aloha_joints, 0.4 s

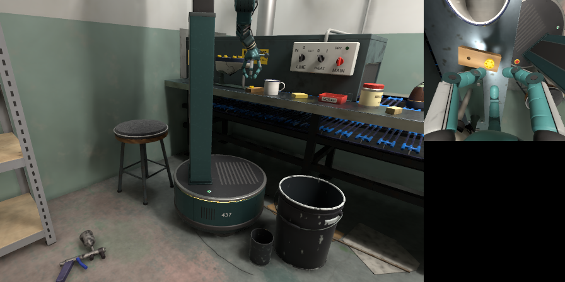R joints -77 -12 85 -42 -59 -98, 193 213 773, 0 1 -100, -97 -23 0, 36, tips 0 -26 152, 23 13 152, -23 13 152. Torso joints 823. Base. Camera -197 -1219 910, 11 93 -35, 99 -11 3
[-1.341, -0.217, 1.479, -0.726, -1.028, -1.719, 0.25, 0.000, -0.026, 0.152, 0.023, 0.013, 0.152, -0.023, 0.013, 0.152, 0.823, 0.000, 0.000, 0.000]

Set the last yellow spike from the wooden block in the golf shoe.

[-1.301, -0.161, 1.351, -0.760, -0.965, -1.692, 0.25, 0.000, -0.026, 0.152, 0.023, 0.013, 0.152, -0.023, 0.013, 0.152, 0.823, 0.000, 0.000, 0.000]
